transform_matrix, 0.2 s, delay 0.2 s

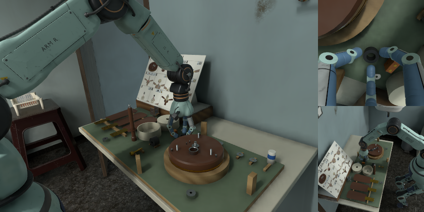R 529 -113 800, 0 0 -100, 22 98 0, 37, tips 0 -27 146, 23 13 146, -23 13 146. Base. Camera -80 -509 1198, 72 60 -35, 62 -78 -8
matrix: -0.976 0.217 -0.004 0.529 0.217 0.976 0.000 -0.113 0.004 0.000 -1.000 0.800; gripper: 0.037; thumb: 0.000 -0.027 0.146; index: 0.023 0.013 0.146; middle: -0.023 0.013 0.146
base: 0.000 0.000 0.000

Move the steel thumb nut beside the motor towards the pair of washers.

matrix: -0.901 0.434 -0.011 0.539 0.434 0.901 0.003 -0.173 0.011 -0.001 -1.000 0.852; gripper: 0.033; thumb: 0.000 -0.025 0.146; index: 0.022 0.013 0.146; middle: -0.022 0.013 0.147
